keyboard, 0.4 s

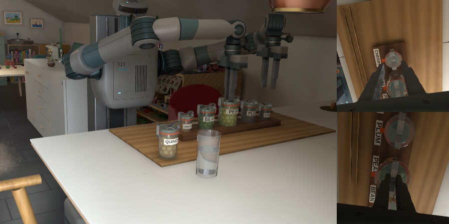R 251 277 1404, 1 100 0, 51 0 -86, 13. L 430 245 1513, 0 100 0, 52 0 -85, 40. Base. Camera 1171, 1 24 97, 100 -3 0

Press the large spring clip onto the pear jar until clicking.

R> d2 r17 s2 x13 L> d1 f1
